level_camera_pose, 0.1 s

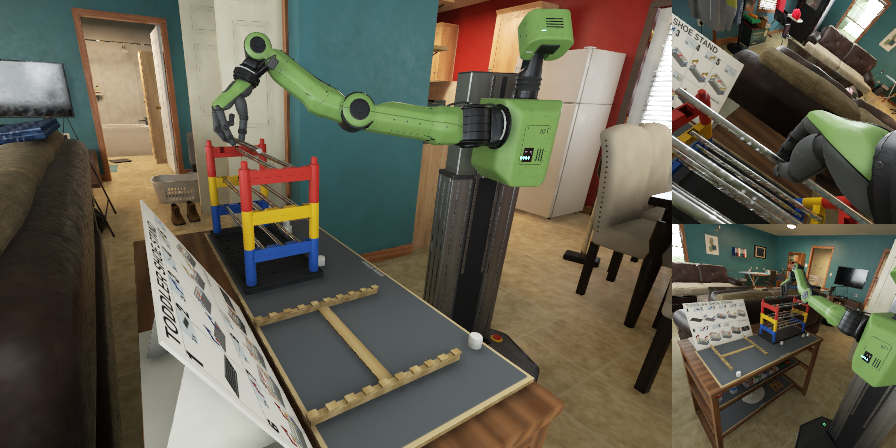R -246 105 900, 14 99 3, -83 14 -54, 6, tips 16 37 125, 20 59 127, 5 58 126, -10 40 66. Base. Camera 441, 1 34 94, 100 -3 0
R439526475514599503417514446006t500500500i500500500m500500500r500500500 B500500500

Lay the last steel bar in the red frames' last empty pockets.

R438531475517598507418518446000t501519493i500491497m500491496
